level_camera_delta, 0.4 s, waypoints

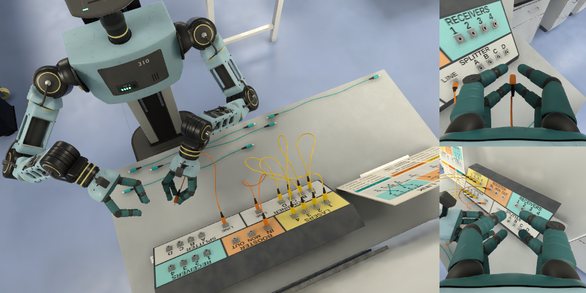R -232 776 167, 77 50 -40, -46 0 -89, 19, tips 19 -17 131, 19 18 131, -19 18 131, -19 -18 131. L -156 894 221, -31 63 -71, -94 -11 32, 14, tips 19 15 131, 19 -15 131, -19 -10 129, -19 10 130. Base. Camera 1075, -3 92 39, 100 3 0

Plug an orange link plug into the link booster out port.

R500500500t500500500m500500500r500500500 L622445462532442489499t500500500i500500500m499507496r498493497 B500500500
